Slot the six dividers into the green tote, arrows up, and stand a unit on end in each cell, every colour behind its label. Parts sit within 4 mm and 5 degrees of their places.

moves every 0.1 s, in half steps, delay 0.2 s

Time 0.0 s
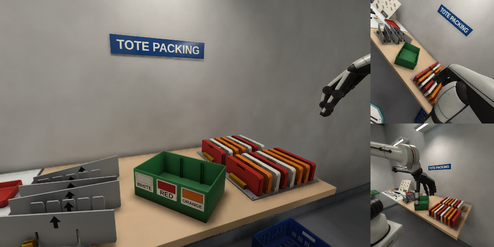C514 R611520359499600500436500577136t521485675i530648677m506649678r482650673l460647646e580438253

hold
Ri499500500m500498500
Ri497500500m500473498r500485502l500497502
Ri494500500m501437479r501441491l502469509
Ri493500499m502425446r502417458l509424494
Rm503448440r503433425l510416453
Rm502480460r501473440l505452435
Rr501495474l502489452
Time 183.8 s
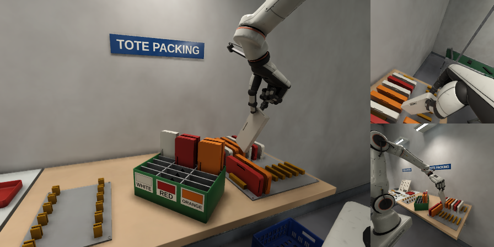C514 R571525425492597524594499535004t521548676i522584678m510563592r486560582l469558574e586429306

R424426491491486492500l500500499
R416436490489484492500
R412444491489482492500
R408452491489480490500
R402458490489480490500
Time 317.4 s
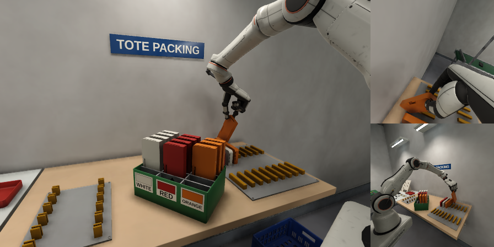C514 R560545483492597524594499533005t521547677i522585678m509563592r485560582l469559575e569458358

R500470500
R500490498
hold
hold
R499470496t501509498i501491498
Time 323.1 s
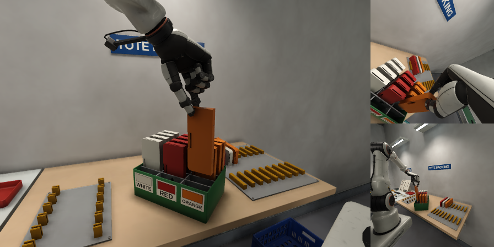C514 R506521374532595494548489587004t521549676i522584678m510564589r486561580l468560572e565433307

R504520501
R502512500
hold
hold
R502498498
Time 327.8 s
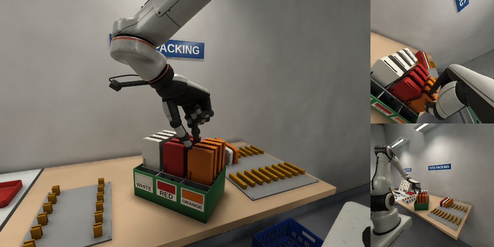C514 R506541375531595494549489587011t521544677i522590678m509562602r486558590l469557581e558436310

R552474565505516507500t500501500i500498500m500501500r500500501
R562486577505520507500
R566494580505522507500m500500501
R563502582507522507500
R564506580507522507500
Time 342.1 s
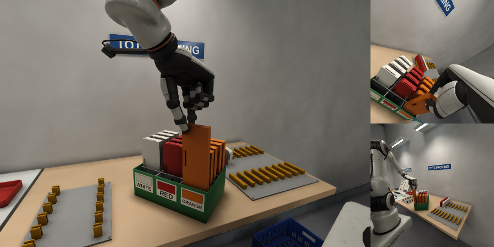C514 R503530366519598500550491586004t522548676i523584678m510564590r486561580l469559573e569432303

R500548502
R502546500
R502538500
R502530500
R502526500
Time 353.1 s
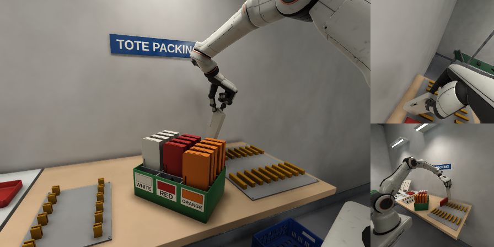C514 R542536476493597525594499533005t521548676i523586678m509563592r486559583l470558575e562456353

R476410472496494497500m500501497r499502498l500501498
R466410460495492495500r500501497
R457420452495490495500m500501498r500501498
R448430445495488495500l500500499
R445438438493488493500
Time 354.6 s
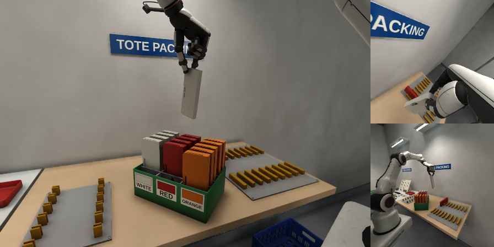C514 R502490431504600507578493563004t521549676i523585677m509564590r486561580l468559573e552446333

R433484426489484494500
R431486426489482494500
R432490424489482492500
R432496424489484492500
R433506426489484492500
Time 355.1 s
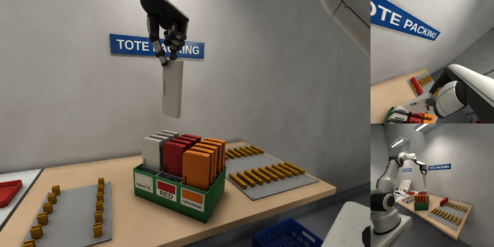C514 R483485410510599500566493575004t521549676i523585677m509564590r486561580l468559572e543449328

R437516429491484492500
R445530438493486493500
R461542455493490495500
R480546476
R495542491498498502500
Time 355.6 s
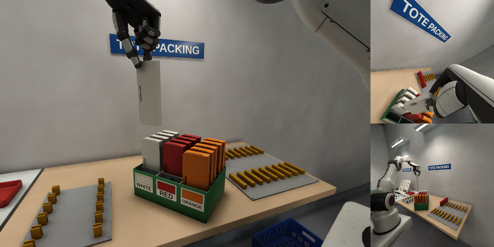C514 R467488393518598495555494583004t521549676i523585677m509564590r486561580l468559572e531457324

R503522496
R504504499
hold
hold
hold
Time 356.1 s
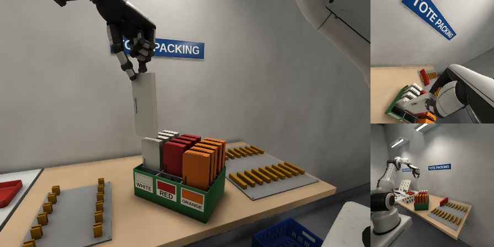C514 R464497389518598494553495585004t521549676i523585677m509564590r486561580l468559572e531456322

R504498499
R504500499
R501512494502500500500
R499524492504500499500
R500532490506500499500
R500536490506500501500
R501548494
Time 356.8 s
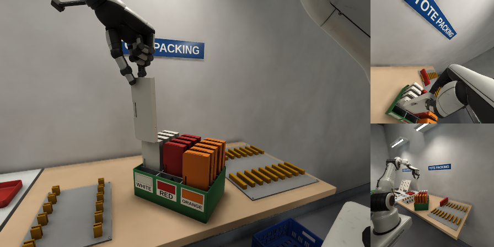C514 R463501388519598496553493585004t521549676i523585677m509564590r486561580l468559572e532455321

R502558498
R504568499
R504566499
R504552499t504524491m500500499
R502536500
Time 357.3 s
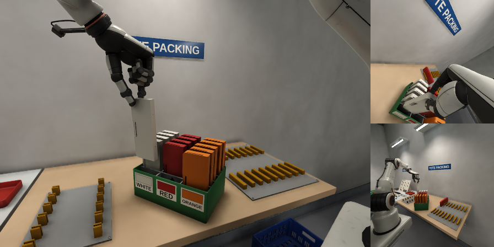C514 R463518387519598498553492584004t521549676i523585677m509564590r486561580l468559572e534453319

R502526500
R504524499
R504522499
R502516500
R502508500
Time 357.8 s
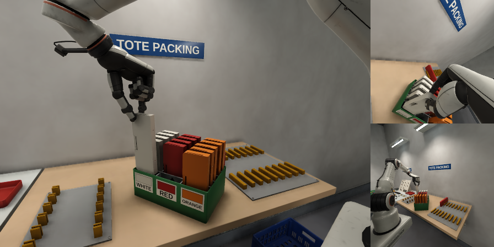C514 R463527387519598498553492584004t521549676i523585677m509564589r486561580l468559572e533454319

R504502499
hold
hold
R502498500
hold
hold
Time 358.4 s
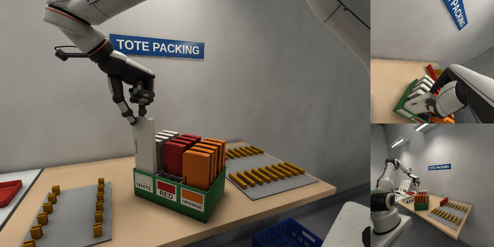C514 R463530387519598498553492584004t521549676i523585677m509564589r486561580l468559572e533454320

hold
hold
hold
R506496501
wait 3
R502516500
R502536500
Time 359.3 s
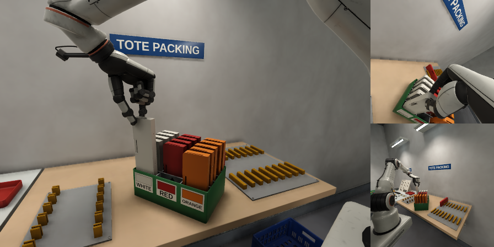C514 R463530387519598498553492584004t521549676i523585677m509564589r486561580l468559572e533454320

R502548500500498500500
R502548500
R502544500
R504538501
R504530501
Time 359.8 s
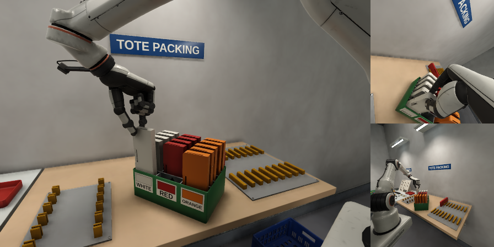C514 R463538387519598498552492585004t521549676i523585677m509564589r486561580l468559572e531455320

R504526499
R502518500
R502512500500498500500
R502506500
R502504498
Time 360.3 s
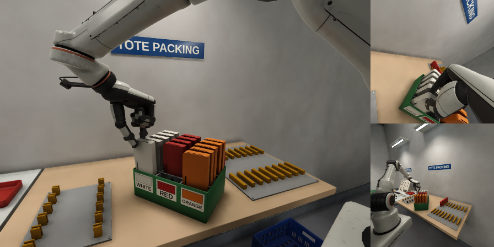C514 R463549387519598498552492585004t521549676i523585677m509564589r486561580l468559572e530457321

hold
hold
hold
R504494501
R502490500500502502500
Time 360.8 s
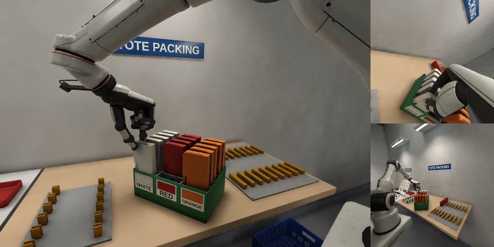C514 R463550387519598498552492585004t521549676i523585677m509564589r486561580l468559572e529458321

hold
hold
R502500498
R502502498
R502502498
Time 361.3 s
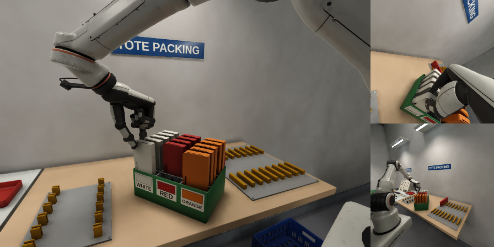C514 R463549387518598498552492585004t521549676i523585677m509564589r486561580l468559572e530457321

hold
hold
R502498500498500500500
hold
hold
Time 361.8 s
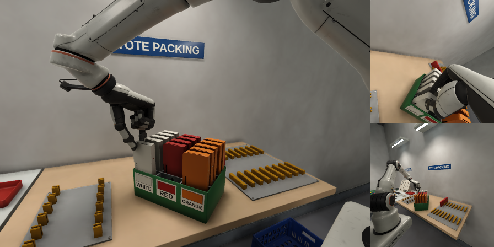C514 R462550387518598498552492585004t521549676i523585677m509564589r486561580l468559572e529458321

hold
Rt502518495i502482494
Rt501506498i501494498
R502498498t500501500i500499500
Rt500501500i500499500
Rt500501500i500499500
Rt500500499i500500499
R503498496t500499499i500501499
Rt501499499i500501499
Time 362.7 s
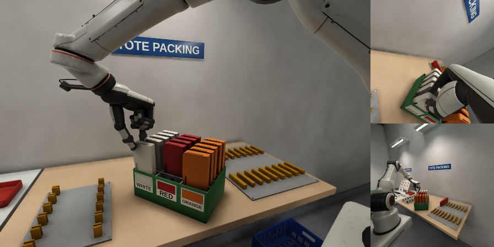C514 R462550387518598497552493585007t521547677i522587678m509564589r486561580l468559572e529458321

R502498498t501499500i500501500
hold
Rt500498501i499503501m499498517r500496514l502496512
R502492498t500502500i499499500m499498515r500496512l502497511
R502484498t500507498i500494498m500499506r500499505l501499504
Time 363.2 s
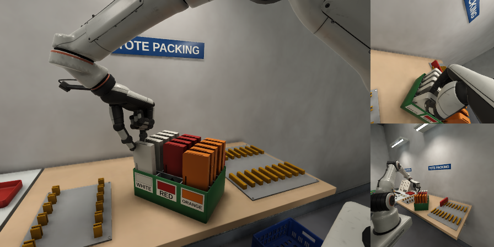C514 R462550387519598497552493585009t522546676i522588677m509564589r486561580l468559572e529458321

R504482503t500498500i500499500m500500503r500500503l500500503
R505486505m500500503
R507490505t500495501i500502501
R507486505t500498501
R506470503m500500501
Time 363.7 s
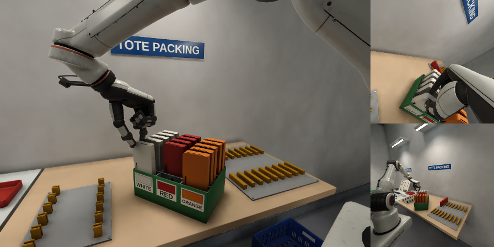C514 R462548387518598497552493585009t521545676i522589678m509561604r486557593l470555584e530457321

R510452504t500503500i500498500
R524448514502504502500t500505500i500495500
R544452528502510502500t500501500i499499500
R566466540502516502500t500507498i500493498m500500499r500500499l501500499
R583478550503518505500t500502500i500498500m500501500r500500501l501500500
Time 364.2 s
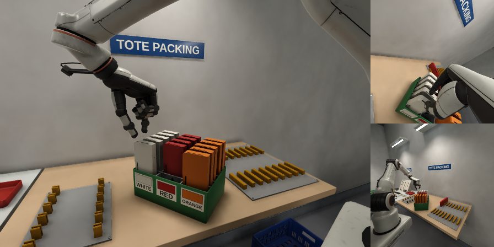C514 R465539389518598497553493584008t521545677i522588678m509561605r486557594l470555585e533454321

R588490555503520505500t501505499i501495499m500500499r500500499l500500499
R592498556503520505500t501510497i502490497m500500496r500500496l500500497
R590504556504520503500t500499501i500501501m500500501r500500501l500500501
R590506556504520503500r500500502l500500501
R590508558504520503500
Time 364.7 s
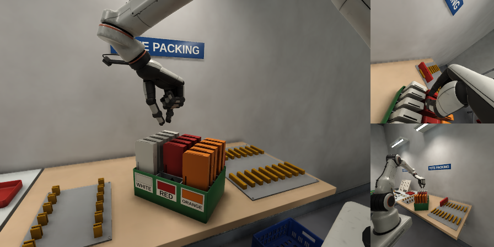C514 R486534403513599497567494574000t522553675i523579676m509562603r486557592l470555583e545447324

R592508558504520503500
R590510556503520505500t500499500
R588514553503520505500
R588518553504520503500
R586524553504520503500
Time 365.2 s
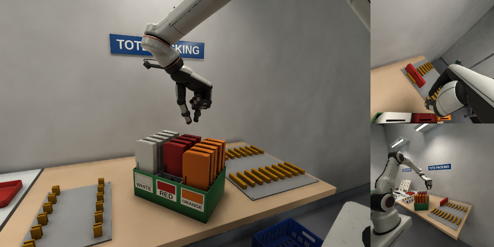C514 R510537419508600497580496559003t522549677i523584679m509562606r486557594l469555584e554444330

R584534553504520503500
R579544548506518503500
R572556542506516503500
R564566539504514503500
R548580530502510500500
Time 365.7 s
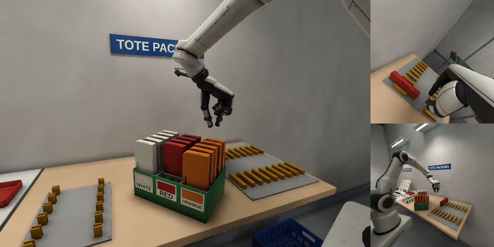C514 R533545434503600499590498543003t522549677i523584679m509562606r486557594l469555584e560445338

R533588520502508500500
R517574507
R508552501
R500524498
hold
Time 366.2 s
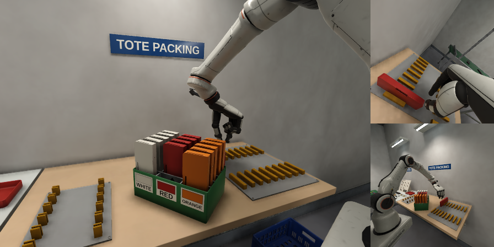C514 R544567441501600499594499534003t522549677i523584679m509562606r486557594l469555584e560452348

R498498498502500500500
hold
hold
hold
hold
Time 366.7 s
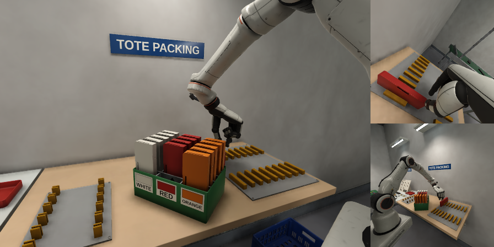C514 R544570441501600501594498534003t522549677i523584679m509562606r486557594l469555584e559453349

hold
R498500498
hold
R500498498
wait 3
R504514499t500496500i499504500
R506528499
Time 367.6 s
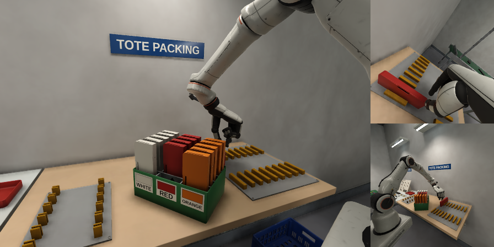C514 R544570441501600501594498534003t522549677i523584679m509562606r486557594l469555584e559453349

R506532499500502500500
R504526501
R502522500
R502520498
R500518498
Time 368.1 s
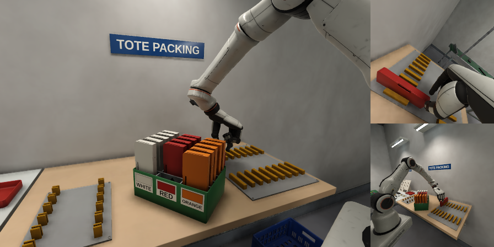C514 R545576441502600500594498534009t521545677i522587678m509562606r486557594l469555584e558456351

R500516498
hold
R502500498
hold
Rt500507500i501494500
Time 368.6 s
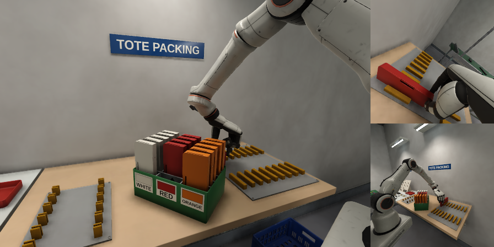C514 R545581441502600500594498534009t521545677i522588678m509562606r486557594l469555584e557458353

hold
Rt500501500i500496500
Rt500505498i500495498m500500498r500500499
Rt501508497i501493497m500499495r500500496l501501496
hold
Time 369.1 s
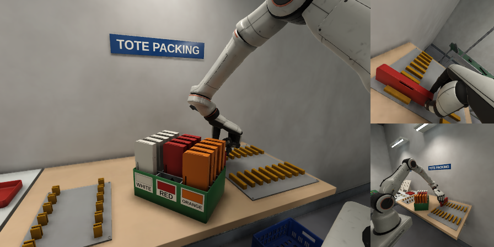C514 R545581441502600501594498534006t521546678i522585679m509562606r486557594l469555584e557457353

Rt501509498i501492498m500500495r500500496l501501496
Rm500500495r500500496l501501497
R500482500502500500500r500500496l500501497
R500456502506500503500m500500496r500501496l500501497
R497430508512500504500m500500496r500501497l500501497
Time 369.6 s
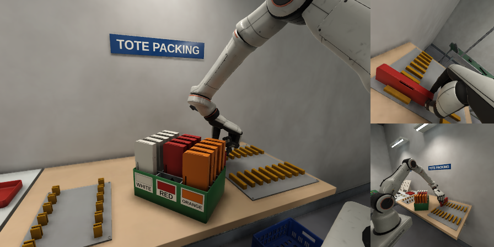C514 R545581441502600501594498534005t521547677i522584679m509562598r486557587l470557579e557457353

R493412519513500504500
R486410536515500507500m500501497r499502498l500500498
R481420552515500507500
R477436563513500504500
R471448574513500504500
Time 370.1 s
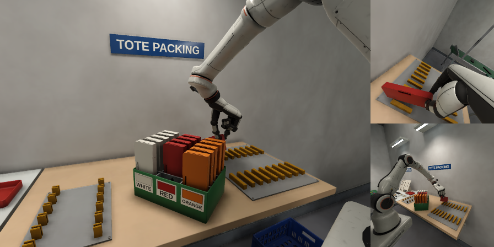C514 R542561448497599512594499534005t521547677i522585679m510563593r486559583l469558575e561450346

R471460576513500504500
R475470567513500504500
R481466552512498504500
R491448529
R496436512
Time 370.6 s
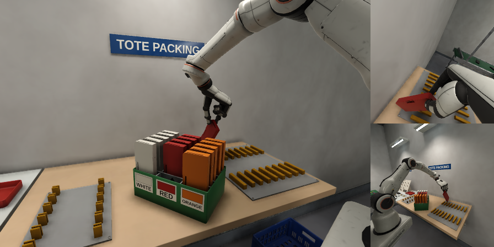C514 R534549468493597523594498533005t521547677i522585679m510563592r485559583l469558574e558456352

R497438506
R500460502
R502482500
hold
hold
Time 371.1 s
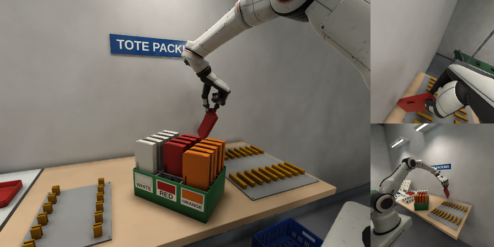C514 R533536472493597524594499534005t521547677i522585679m510563592r485559583l469558574e559456352

hold
R499470496t501515496i502486496m500500501l501500501
R497442493t503523493i504478492
R491416482498496498500t503528490i505473489m500500499r500501499l500501499
R485410471495494495500m500500497r500501498
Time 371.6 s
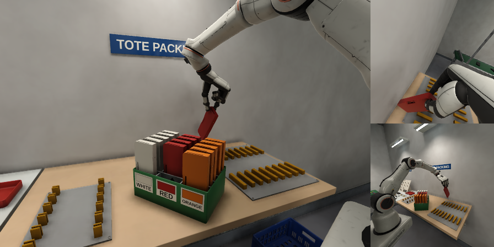C514 R533532472493597525594499534005t521548677i522584679m510563593r485559583l469558575e559456352

R477410458493492495500t503528490m500501497r500501497l500501498
R471418444491490492500
R464428435489488490500
R459436428488484488500
R456446424488484488500
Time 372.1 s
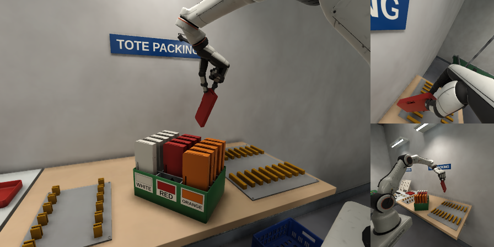C514 R527509461496598519591496541004t521548677i523584678m510564590r486560580l469559573e559450345

R454454421486484487500
R453462419486484487500
R453466415486482487500
R452470413484482487500
R452474413484482487500
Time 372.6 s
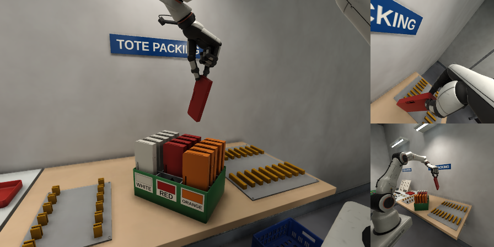C514 R515496439505600508583491555004t521548677i523584678m510564590r486560580l469559573e556446336

R452478413484482485500
R450480411484482485500
R450484412484484487500
R450486412482482487500
R450490412482482485500
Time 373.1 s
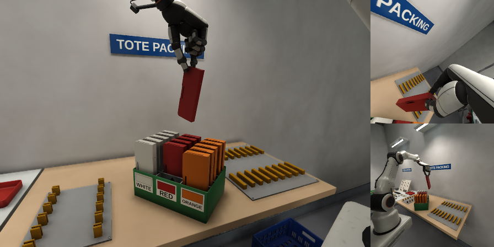C514 R502489415518598497571489570004t521548677i523584678m510564590r486560580l469559573e552444327

R450494411484482485500t504528490m500500499r500501499
R450502411484482487500
R452508413484482487500
R460524424486484487500
R469536442488488490500
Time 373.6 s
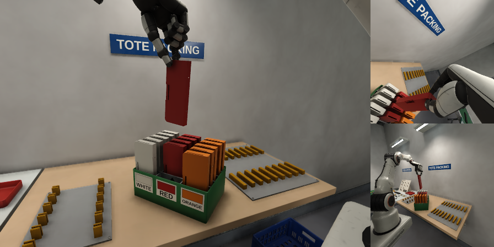C514 R488487390532594488556491582004t522548677i523584678m510564589r486561580l469559573e545446321

R484540465
R496538485496498499500
R503522496
R502506498
hold
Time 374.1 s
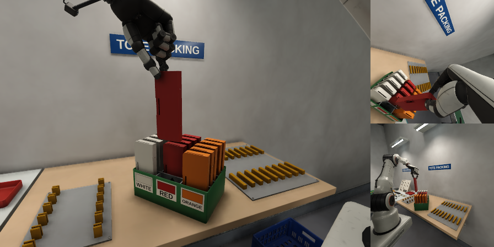C514 R482496379539591485549494587004t522548677i523584678m510564589r486561580l469559572e540447317

hold
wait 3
R506498501
hold
R506496501
hold
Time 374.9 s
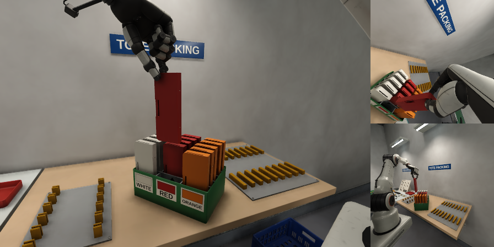C514 R482497379538591485549494587004t522548677i523584678m510564589r486561580l469559572e541447317

hold
hold
R503512494502502498500
R502526488506502499500
R502534486508502499500
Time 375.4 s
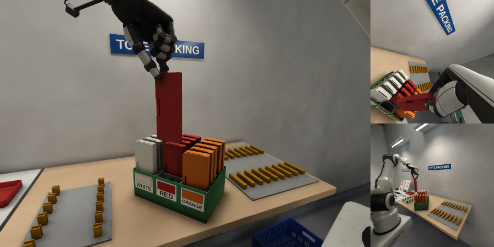C514 R483497379538591485549494587004t522548677i523584678m510564589r486561580l469559572e541447317

R504534488506502499500
R503548494
R502562498502500500500
R504568499t505528490
R504566499
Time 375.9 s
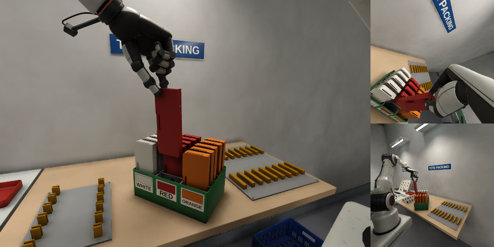C514 R483509377539591489551489586004t522548677i523584678m510564589r486561580l469559572e541446316

R504552499
R502536500
R502528500
R502526498
R504522501
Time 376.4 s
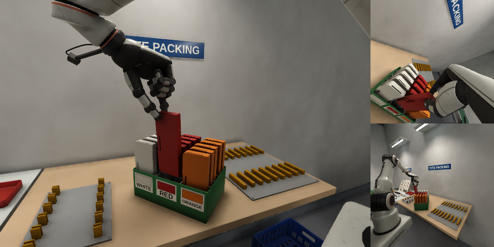C514 R483523377539591489551488585004t523548677i523584678m510564589r486561580l469559572e540447316

R504516501
R504512499
R504512499
hold
R506512501
